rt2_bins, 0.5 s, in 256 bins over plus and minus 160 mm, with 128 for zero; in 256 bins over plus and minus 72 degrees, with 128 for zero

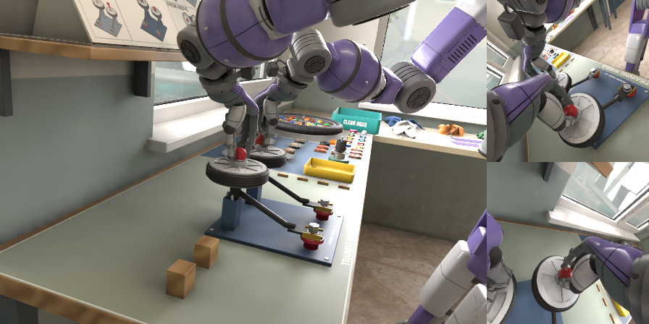R 456 -76 164, 0 0 -100, 76 -65 0, 17, tips 15 29 124, 26 62 125, 5 61 125, -10 43 55. L 460 74 166, 1 -1 -100, 23 97 -1, 17, tips 13 -30 124, 24 -65 126, 5 -59 125, -10 -43 56. Base. Camera 231 756 349, 29 -92 -27, -94 -33 10

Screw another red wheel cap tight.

0 128 128 128 128 128 128 200 123 100 139 133 146 135 128 141 133 128 128 128 128 128 128 128 128 128 255 135 127 129 128 129 128 128 131 127 128 128 128 128 128 128
